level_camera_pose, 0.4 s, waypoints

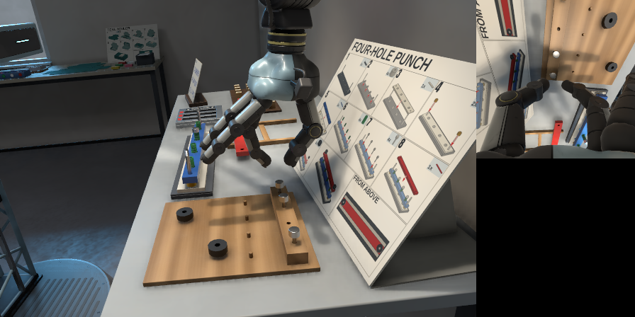R 50 256 587, -10 99 -1, -98 -11 -14, 23, tips 0 -24 176, 30 125 157, 0 22 178, -30 124 158. Base. Camera 360, -3 40 91, 100 8 0
R513564397490599499402489486023t500500500i500500500m500500500r500500500 B500500500

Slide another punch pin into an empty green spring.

R513576396490600499401490486023
